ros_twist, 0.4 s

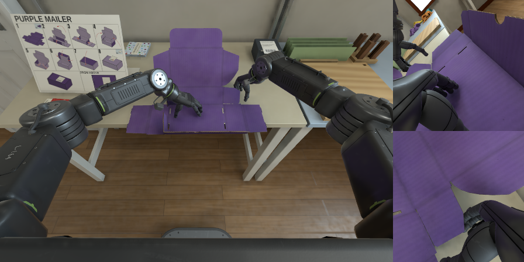R 666 -189 856, -13 -6 -99, 90 42 -14, 51, tips 13 8 105, 17 71 105, 3 71 105, -11 71 102, -23 73 92. L 574 38 833, 1 -2 -100, -9 100 -2, 81, tips 14 10 103, 18 -88 104, 4 -90 105, -10 -90 102, -24 -88 86. Base. Head 0 55. Camera 124 1 1373, 57 0 -82, 0 -100 0

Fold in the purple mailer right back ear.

right_twist: {linear: {x: -0.113, y: 0.040, z: 0.055}, angular: {x: 0.03, y: -0.09, z: -0.25}}
right_gripper: {position: 0.051}
right_thumb: {thumb_x: 0.000, thumb_y: 0.000, thumb_z: 0.000}
right_index: {index_x: 0.000, index_y: 0.000, index_z: 0.000}
right_middle: {middle_x: 0.000, middle_y: 0.000, middle_z: 0.000}
right_ring: {ring_x: 0.000, ring_y: 0.000, ring_z: 0.000}
right_little: {little_x: 0.000, little_y: 0.000, little_z: 0.000}
left_twist: {linear: {x: 0.000, y: 0.000, z: 0.000}, angular: {x: 0.00, y: 0.00, z: 0.00}}
left_gripper: {position: 0.081}
left_thumb: {thumb_x: -0.012, thumb_y: -0.002, thumb_z: 0.000}
left_index: {index_x: 0.000, index_y: 0.000, index_z: 0.000}
left_middle: {middle_x: 0.000, middle_y: 0.000, middle_z: 0.000}
left_ring: {ring_x: 0.000, ring_y: 0.000, ring_z: 0.000}
left_little: {little_x: 0.000, little_y: 0.000, little_z: 0.000}
cmd_vel: {linear: {x: 0.000, y: 0.000}, angular: {z: 0.000}}
head: {pan: 0.00, tilt: 0.00}
